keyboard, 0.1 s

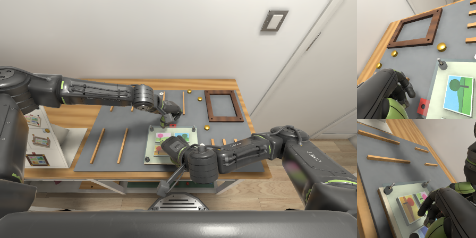R -28 502 189, -4 100 9, -62 -10 78, 18, tips 16 24 106, 17 70 107, 6 44 75, -10 41 66, -21 39 59. L -30 508 346, -3 100 -9, -73 -8 -68, 21, tips 16 -20 107, 18 -68 106, 6 -43 74, -10 -40 66, -21 -39 60. Base. Head 0 54. Camera 571, 0 81 59, 100 0 0

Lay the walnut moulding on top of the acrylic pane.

R> d16 r7 w16 k1 e1 x1 L> d18 r1 w8 e4 l1
